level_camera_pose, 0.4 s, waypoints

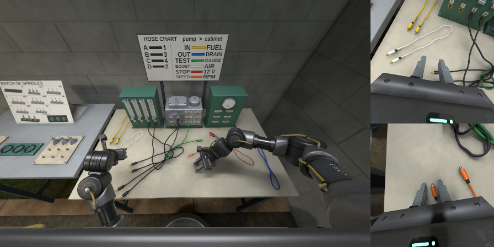R 64 691 292, -56 82 -11, -18 0 98, 27. L -342 579 323, -18 77 62, 98 8 18, 31. Base. Head 0 48. Camera 718, 0 74 67, 100 0 0
R516673323444582489482500598027 L414645331482577562598508518031 B500500500 E500500

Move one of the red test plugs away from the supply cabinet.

R516665323444582489482500598027
